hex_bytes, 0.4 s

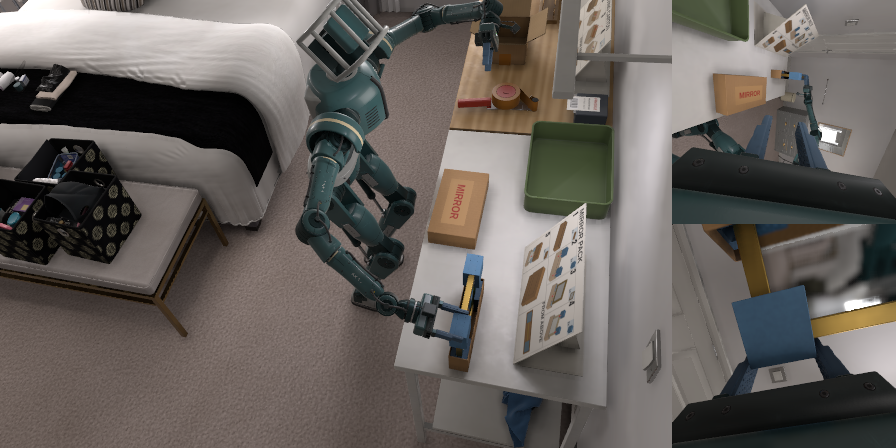R 93 1498 766, 93 21 -30, 30 0 95, 69. L 285 1320 1624, -19 41 -89, -25 -90 -35, 34. Base. Camera 2491, -13 78 61, 99 17 0

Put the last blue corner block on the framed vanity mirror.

8077FF8007FA80B818406800800800800800800B1A800800800
